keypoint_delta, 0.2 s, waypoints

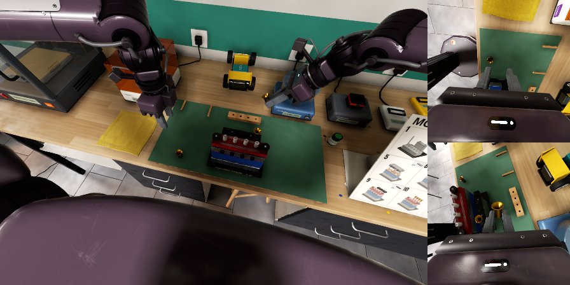R 177 394 383, -57 81 15, 43 13 89, 15. L -143 408 327, 0 100 0, 25 0 97, 35. Base. Camera 1355, 0 86 51, 100 0 0

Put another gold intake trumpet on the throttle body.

R499524504467463522448456497 L529494508500499500500499500 B500500500
